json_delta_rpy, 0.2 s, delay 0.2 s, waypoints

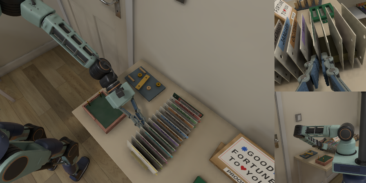R 262 -537 68, -37 -78 -50, -91 41 3, 8. Base. Camera 56 -579 676, 49 17 -86, 35 -94 2

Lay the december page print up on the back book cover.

{"arm": {"position": {"x": -1.0, "y": -3.1, "z": -1.3}, "rotation": {"roll": 0.0, "pitch": -0.1, "yaw": 0.2}, "grip": 0.00}, "base": {"forward": -0.1, "left": -0.1, "turn_left": 0.0}}
